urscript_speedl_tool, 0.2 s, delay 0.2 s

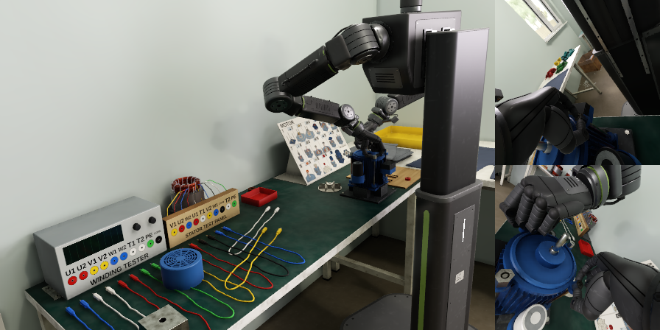R 436 461 1588, -9 100 -4, -96 -9 -25, 2, tips 10 29 90, 16 51 92, 6 37 57, -8 33 51, -18 33 46. L 441 459 1458, 9 100 -1, -99 9 11, 1, tips 17 -30 90, 15 -50 92, 5 -37 56, -8 -34 51, -18 -33 46. Base. Camera 627, -2 29 96, 100 8 0

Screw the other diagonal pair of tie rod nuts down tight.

speedl(in_tool([0.000, 0.000, 0.000, 0.00, 0.00, 0.00]), a=5) # right
rq_move(255) # right
set_thumb([0.000, 0.000, 0.000]) # right
set_index([0.000, 0.000, 0.000]) # right
set_middle([0.000, 0.000, 0.000]) # right
set_ring([0.000, 0.000, 0.000]) # right
set_little([0.000, 0.000, 0.000]) # right
speedl(in_tool([0.001, 0.001, -0.001, 0.02, 0.03, 0.02]), a=5) # left
rq_move(255) # left
set_thumb([0.000, 0.000, 0.000]) # left
set_index([0.000, 0.000, 0.000]) # left
set_middle([0.000, 0.000, 0.000]) # left
set_ring([0.000, 0.000, 0.000]) # left
set_little([0.000, 0.000, 0.000]) # left
set_base([0.000, 0.000, 0.00])
